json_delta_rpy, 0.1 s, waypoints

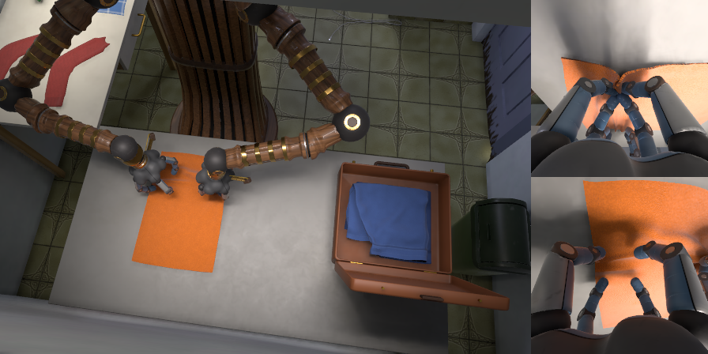R 519 -65 45, 0 17 -98, 69 71 12, 74, tips 0 -47 179, 48 0 179, 0 47 179, -47 0 179. L 520 133 46, 0 -17 -99, 69 71 -12, 10, tips 0 16 175, 13 -1 173, -3 -14 174, -7 0 171. Base. Camera 953 423 1477, -33 -7 -94, -15 99 -2

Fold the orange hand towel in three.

{"right": {"position": {"x": 0.2, "y": 1.1, "z": -4.1}, "rotation": {"roll": -0.1, "pitch": -0.1, "yaw": 0.0}, "thumb": {"thumb_x": 0.0, "thumb_y": -0.1, "thumb_z": 0.0}, "index": {"index_x": 0.1, "index_y": 0.0, "index_z": -0.1}, "middle": {"middle_x": 0.0, "middle_y": 0.1, "middle_z": -0.1}, "ring": {"ring_x": -0.1, "ring_y": 0.0, "ring_z": -0.1}}, "left": {"position": {"x": 0.1, "y": 0.1, "z": -0.5}, "rotation": {"roll": 0.0, "pitch": 0.1, "yaw": -0.4}, "grip": 0.00, "thumb": {"thumb_x": 0.0, "thumb_y": -16.2, "thumb_z": -10.2}, "index": {"index_x": -22.9, "index_y": 1.0, "index_z": -15.0}, "middle": {"middle_x": 2.8, "middle_y": 22.1, "middle_z": -15.6}, "ring": {"ring_x": 15.8, "ring_y": 0.0, "ring_z": -11.2}}, "base": {"forward": 0.0, "left": -0.3, "turn_left": 0.0}}
